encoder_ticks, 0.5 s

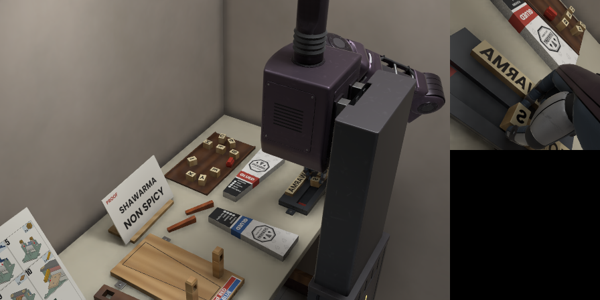R joints -62 39 9 111 23 -21 19, 129 -337 42, -13 1 -99, 99 -1 -14, 13, tips 13 21 105, 13 57 105, 5 38 53, -8 36 47, -18 35 42. Torso joints 842. Base. Camera -364 965 1151, 43 -68 -59, -85 -53 -1
1338,2496,2150,3312,2308,1806,2263,13,13,21,105,13,57,105,5,38,53,-8,36,47,-18,35,42,842,0,0,2048

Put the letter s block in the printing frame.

1335,2457,2144,3251,2287,1950,2238,0,15,36,101,15,44,101,5,37,54,-8,35,47,-18,35,43,842,0,0,2048
